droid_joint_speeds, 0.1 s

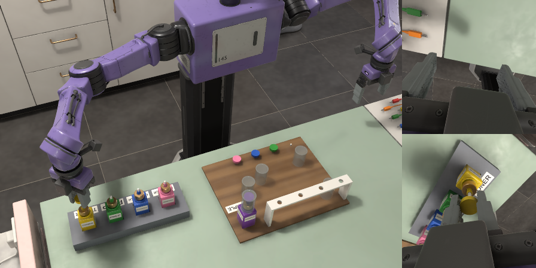R joints 99 75 96 58 -49 -130 80, 476 -641 1013, 0 0 -100, -76 -65 0, 25. L joints 153 69 31 117 -41 -101 67, 432 338 981, 0 0 -100, 0 -100 0, 94. Torso joints 710. Base. Camera 1214 -629 1971, -62 28 -73, 41 91 0

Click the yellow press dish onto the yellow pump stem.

[-0.07, 0.04, -0.04, 0.05, -0.05, 0.15, -0.08, 1.00, 0.00, 0.00, 0.00, 0.00, 0.00, 0.00, 0.00, 0.00, 0.000, 0.000, 0.000, 0.00]
